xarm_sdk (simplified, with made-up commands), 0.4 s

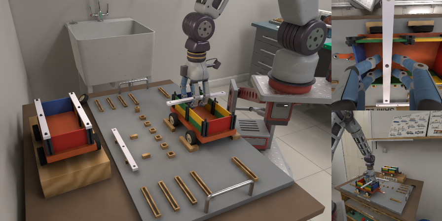R 488 -382 110, 0 0 -100, 87 49 0, 22, tips 18 -19 146, 18 19 146, -18 19 146, -18 -18 146. Base. Camera 1342 -412 546, -87 -7 -48, -8 100 1
arm.set_servo_cartesian([488.3, -382.0, 110.2, 179.8, -0.1, 119.6])
arm.set_gripper_position(147)
arm.move_thumb(18.5, -19.1, 146.5)
arm.move_index(18.4, 18.8, 146.1)
arm.move_middle(-18.4, 18.6, 146.0)
arm.move_ring(-18.4, -18.4, 146.0)
base.move(0.0, 0.0, 0.0)

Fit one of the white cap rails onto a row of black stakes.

arm.set_servo_cartesian([486.3, -381.2, 110.7, 179.9, -0.1, 119.6])
arm.set_gripper_position(175)
arm.move_thumb(18.5, -21.0, 146.5)
arm.move_index(18.4, 20.5, 146.1)
arm.move_middle(-18.4, 20.3, 146.1)
arm.move_ring(-18.4, -21.2, 146.0)
